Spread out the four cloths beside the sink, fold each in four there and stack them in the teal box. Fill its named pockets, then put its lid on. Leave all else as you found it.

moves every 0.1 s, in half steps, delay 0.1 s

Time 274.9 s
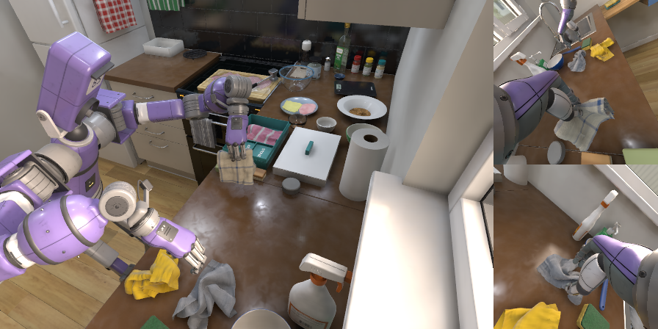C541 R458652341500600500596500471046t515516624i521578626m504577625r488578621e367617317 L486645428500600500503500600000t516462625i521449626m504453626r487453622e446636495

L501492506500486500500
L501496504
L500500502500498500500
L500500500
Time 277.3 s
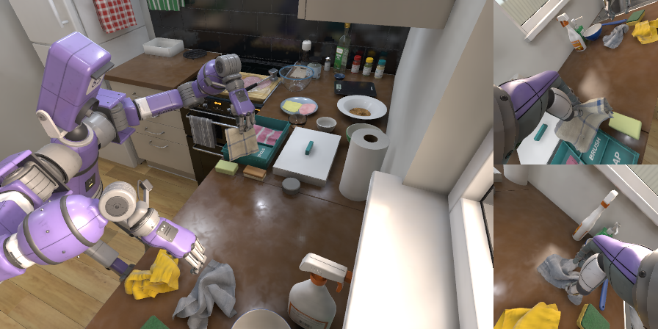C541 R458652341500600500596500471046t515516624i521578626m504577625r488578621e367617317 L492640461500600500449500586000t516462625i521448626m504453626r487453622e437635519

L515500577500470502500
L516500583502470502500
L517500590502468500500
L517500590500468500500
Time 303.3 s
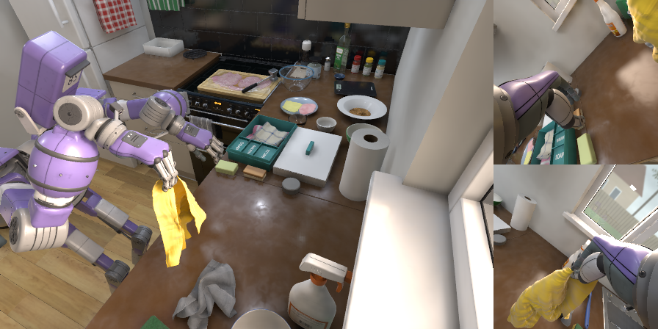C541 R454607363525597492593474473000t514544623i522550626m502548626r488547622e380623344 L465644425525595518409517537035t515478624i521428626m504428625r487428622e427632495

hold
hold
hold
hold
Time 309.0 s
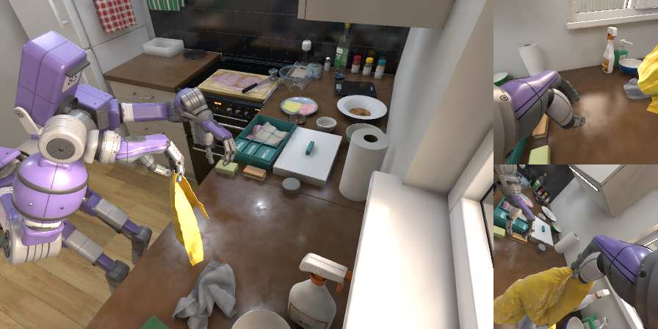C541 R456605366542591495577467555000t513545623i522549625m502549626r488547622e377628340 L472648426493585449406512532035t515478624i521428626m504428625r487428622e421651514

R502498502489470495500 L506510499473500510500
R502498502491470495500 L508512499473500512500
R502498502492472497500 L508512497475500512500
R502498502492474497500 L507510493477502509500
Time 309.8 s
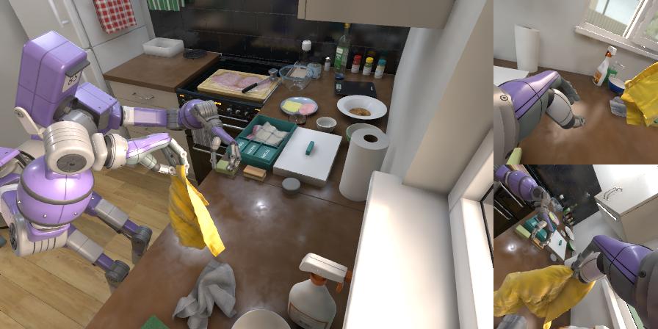C541 R458605367548588501548473583000t513545623i522549625m502549626r488547622e380625343 L475652423483561423405510529035t515478624i521428626m504428625r487428622e416663516

R500500502498492500500 L500504498492500503500
R500500500498496500500
hold
hold
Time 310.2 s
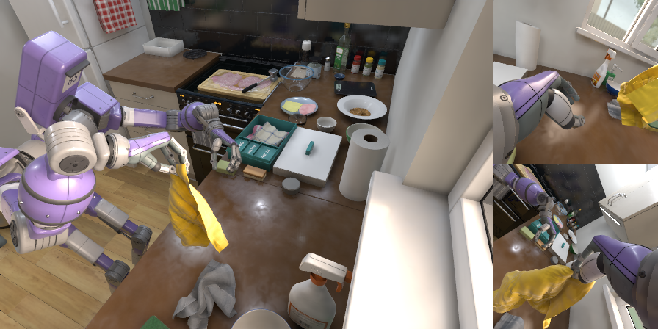C541 R458604367548588502544474586000t512545623i522549625m502549626r488547622e380623344 L475652423481557420405509528035t515478624i521428626m504428625r487428622e415665517

hold
hold
hold
hold
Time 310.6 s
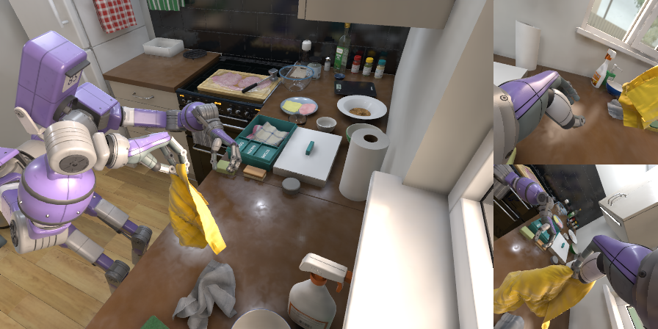C541 R458604367548588502544474586000t512545623i522549625m502549626r488547622e380623344 L475652423481557420405509528035t515478624i521428626m504428625r487428622e415665517

hold
hold
hold
hold
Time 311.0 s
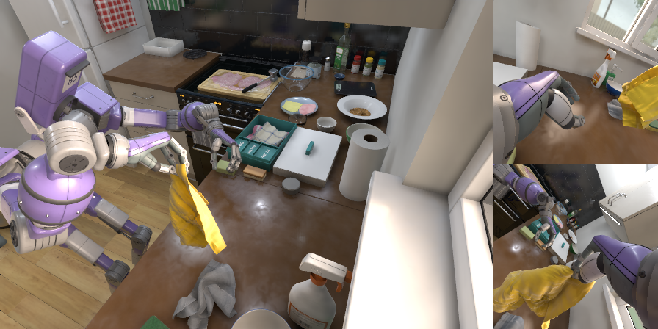C541 R458604367548588502544474586000t512545623i522549625m502549626r488547622e380623344 L475652423481557420405509528035t515478624i521428626m504428625r487428622e415665517

hold
hold
hold
hold
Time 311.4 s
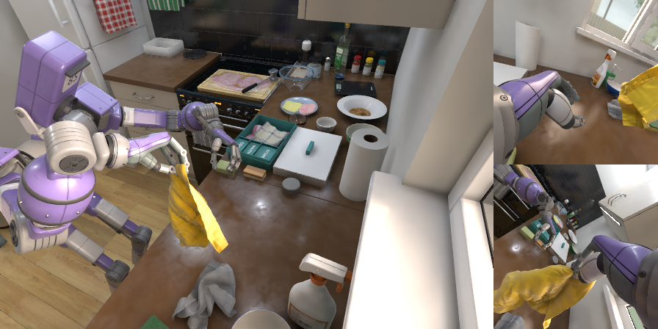C541 R458604367548588502544474586000t512545623i522549625m502549626r488547622e380623344 L475652423481557420405509528035t515478624i521428626m504428625r487428622e415665517

hold
hold
hold
hold
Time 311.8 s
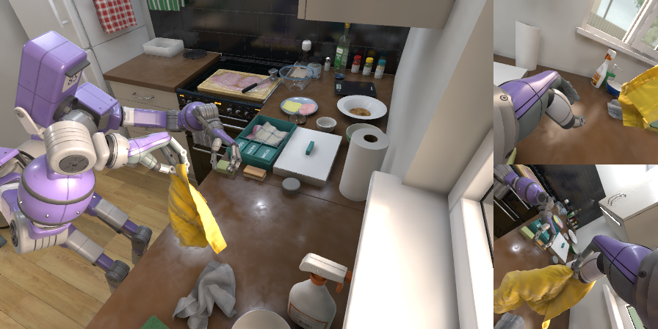C541 R458604367548588502544474586000t512545623i522549625m502549626r488547622e380623344 L475652423481557420405509528035t515478624i521428626m504428625r487428622e415665517

hold
hold
hold
hold
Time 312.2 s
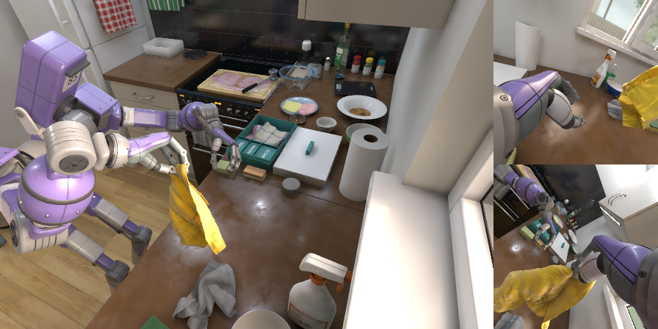C541 R458604367548588502544474586000t512545623i522549625m502549626r488547622e380623344 L475652423481557420405509528035t515478624i521428626m504428625r487428622e415665517

hold
hold
hold
hold
hold
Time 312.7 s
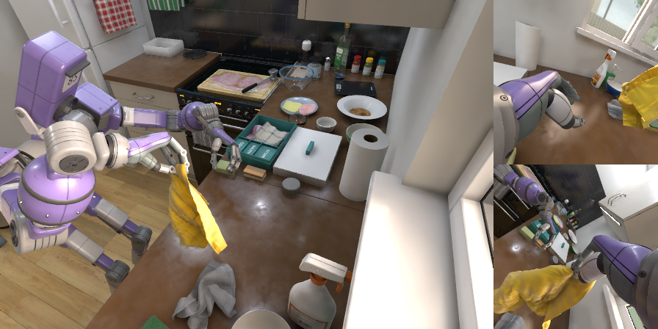C541 R458604367548588502544474586000t512545623i522549625m502549626r488547622e380623344 L475652423481557420405509528035t515478624i521428626m504428625r487428622e415665517

hold
hold
hold
hold
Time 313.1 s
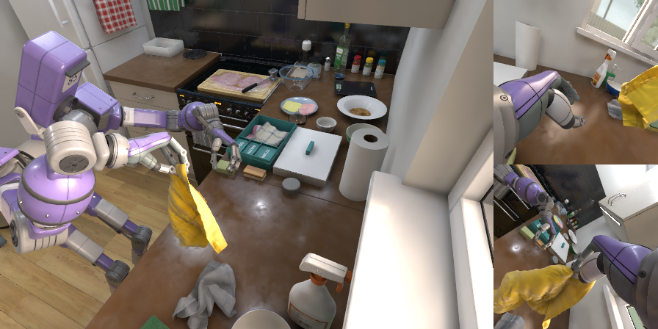C541 R458604367548588502544474586000t512545623i522549625m502549626r488547622e380623344 L475652423481557420405509528035t515478624i521428626m504428625r487428622e415665517

hold
R498500500500496500500 L499498494498504502500
R496500501500494500500 L496496488498508502500
R494500501500492500500 L493492481497512505500
R492500501500488500500 L490490475497516507500
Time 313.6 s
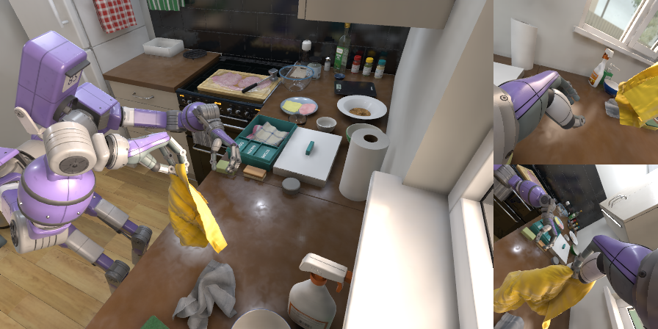C541 R457604367548588503541474587000t512545623i522549625m502549626r488547622e380623344 L474651421478556420406508532035t515478624i521428626m504428625r487428622e416665515

R490500501500486498500 L490486471495520507500
R488500504500486500500 L487486467495524507500
R486500502500484500500 L485486466495524507500
R488500502500484500500 L487484466495524507500
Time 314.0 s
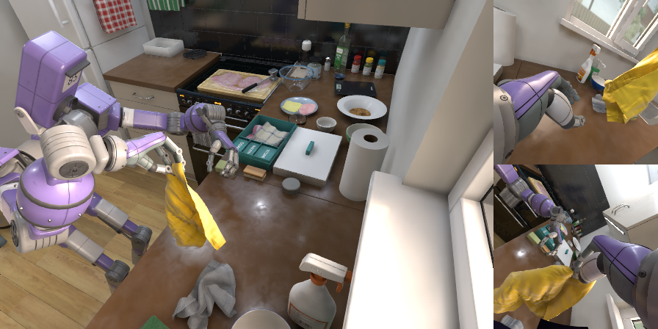C541 R455604368548588508532474591000t512545623i522549625m502549626r488547622e381623345 L471648415462552423412504547035t515478624i521428626m504428625r487428622e419663508

R488500502500484500500 L487486466493524509500
R488500504500484500500 L487486464493524509500
R488500504500484500500 L487486466495522507500
R488500504500484500500 L485486464495524507500
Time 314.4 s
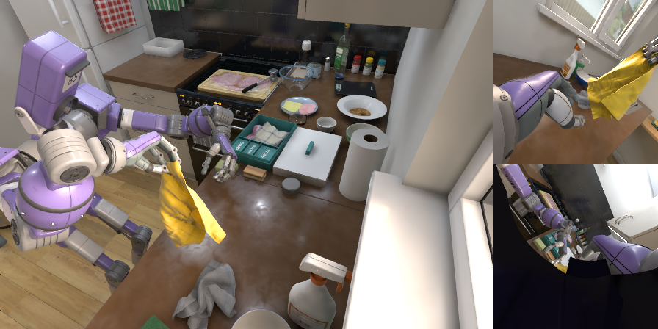C541 R452604369547587514521474594000t512545623i522549625m502549626r488547622e381622345 L467645407446546429421502562035t515478624i521428626m504428625r487428622e422661498

R486500504500484502500 L485486464495524507500
R486500502500484502500 L487486466495522509500
R488500502500484500500 L487486464495524509500
R488500502500484500500 L487486464495524507500
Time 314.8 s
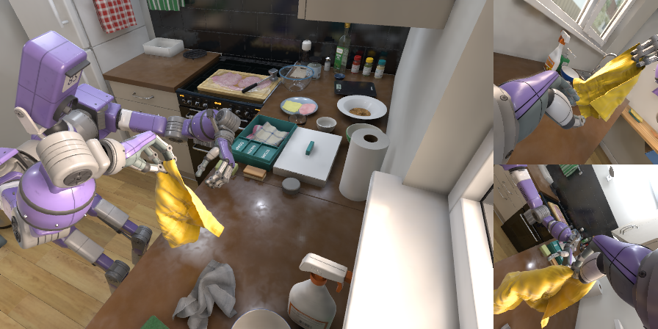C541 R449604370544588519510474596000t512545623i522549625m502550626r488547622e382621346 L463642400431539439433500575035t515478624i521428626m504428625r487428622e425657487

R488500504500484500500 L487486466495522507500
R490500503500486500500 L488488469495520507500
R492500503500488500500 L488490473497516505500
R492500501500490500500e495490497 L491490477497514505500
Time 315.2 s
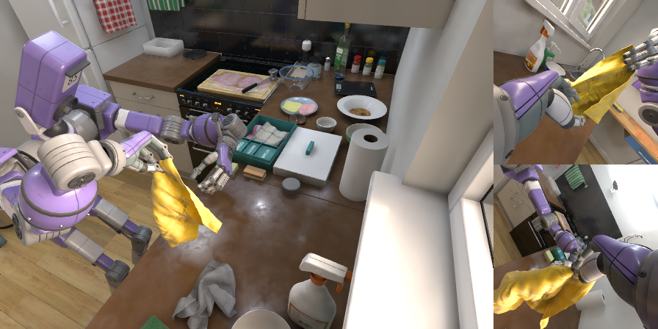C541 R447604371542587524499474596000t512545623i522549625m502550626r488547622e382620348 L460639393420533450447500585035t515478624i521428626m504428625r487428622e425649475

R494500501500494500500e493492493 L494494485499510504500
R496500501500496500500e495492495 L494496489498506502500
L497498494
hold
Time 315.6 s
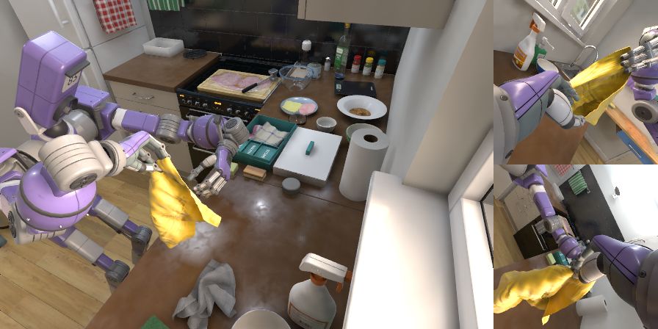C541 R446605371541587526494474596000t512545623i522549625m502550626r488547622e381618347 L458637390416531455453500588035t515478624i521428626m504428625r487428622e425643468

hold
R500500498
hold
hold
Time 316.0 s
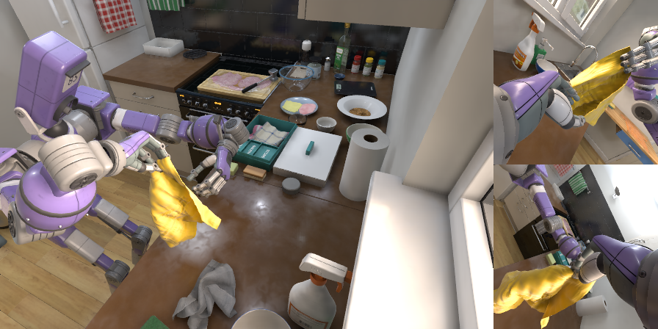C541 R446604371541587526494474596000t512545623i522549625m502550626r488547622e381618347 L458637390416531455452500588035t515478624i521428626m504428625r487428622e425643468

L502500500
hold
hold
L500500500
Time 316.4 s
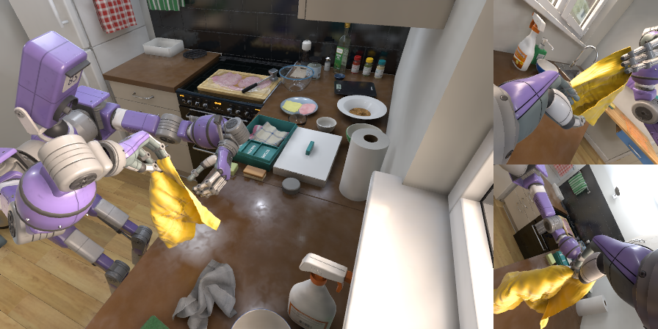C541 R446604371541587526494474596000t512545623i522549625m502550626r488547622e381618347 L459637390416531455452500588035t515478624i521428626m504428625r487428622e425642467

hold
hold
hold
hold
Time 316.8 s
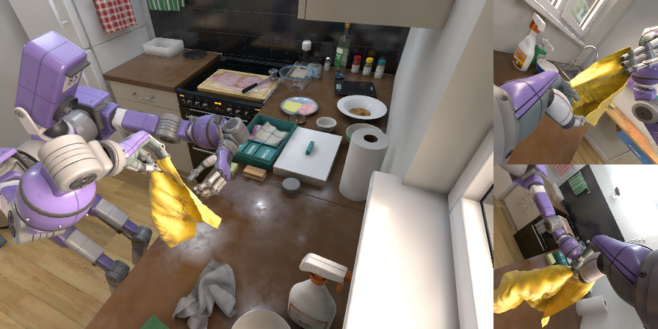C541 R446604371541587526494474596000t512545623i522549625m502550626r488547622e381618347 L459637390416531455452500588035t515478624i521428626m504428625r487428622e425642467

hold
hold
hold
hold
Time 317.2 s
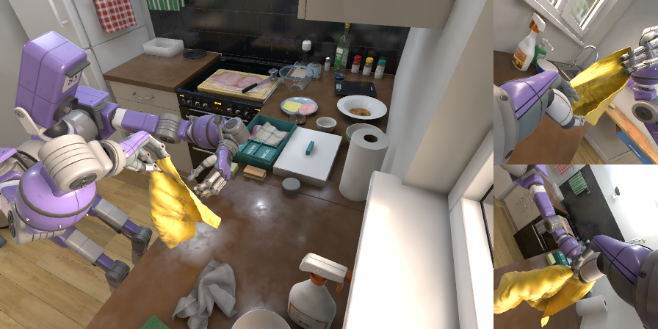C541 R446604371541587526494474596000t512545623i522549625m502550626r488547622e381618347 L459637390416531455452500588035t515478624i521428626m504428625r487428622e425642467

hold
hold
hold
hold
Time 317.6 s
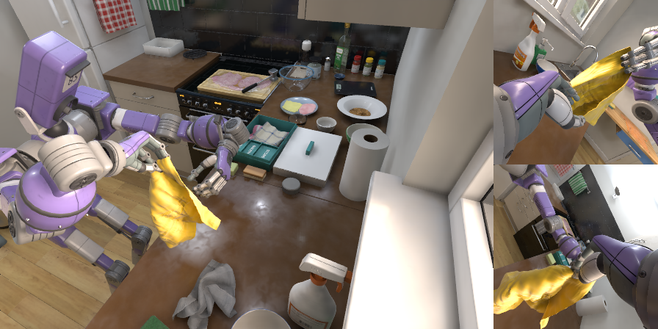C541 R446604371541587526494474596000t512545623i522549625m502550626r488547622e381618347 L459637390416531455452500588035t515478624i521428626m504428625r487428622e425642467

hold
hold
L496502499
L491504495500502500500
L486506490
